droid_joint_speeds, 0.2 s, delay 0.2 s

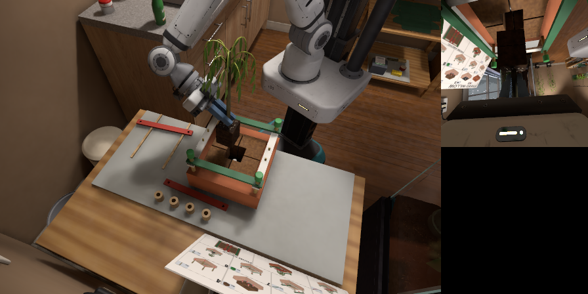R joints 12 31 102 45 85 -140, 524 66 271, -27 77 -58, -95 -32 1, 11. Torso joints 489. Camera 857 387 797, -39 -42 -82, -72 70 -1

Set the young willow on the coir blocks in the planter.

[-0.03, 0.12, 0.04, 0.01, -0.11, -0.13, 1.00, 0.000]
